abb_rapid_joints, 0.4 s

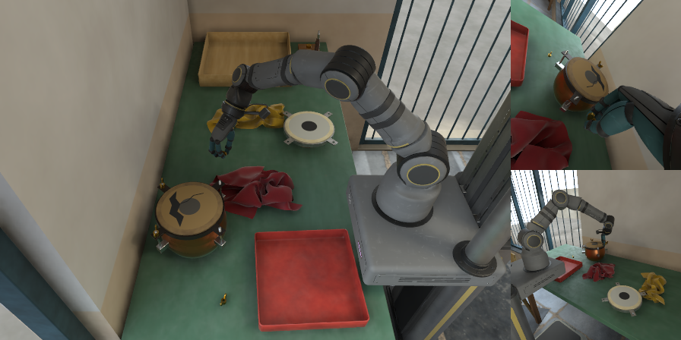R joints 13 41 -27 86 62 65 -110, 519 -163 201, 0 0 -100, 71 70 0, 5, tips 13 30 104, 18 45 105, 3 48 106. Torso joints 586. Base. Camera 418 604 945, 1 -69 -73, -100 -1 0
MoveAbsJ [12.5,40.7,-27.1,86.1,62.2,64.7,-110.2], vmax, fine, tool0;
g_MoveTo 4.8;
Set_thumb [12.9,29.6,104.4];
Set_index [17.5,45.5,105.1];
Set_middle [3.0,48.4,106.2];
Set_torso [586.4];
Set_base [0.0,0.0,0.0];

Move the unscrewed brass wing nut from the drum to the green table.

MoveAbsJ [26.1,51.7,-27.4,74.8,66.1,66.0,-109.7], vmax, fine, tool0;
g_MoveTo 0.0;
Set_thumb [11.9,40.1,101.4];
Set_index [17.1,41.3,103.5];
Set_middle [3.8,42.5,103.6];
Set_base [0.1,0.0,0.0];
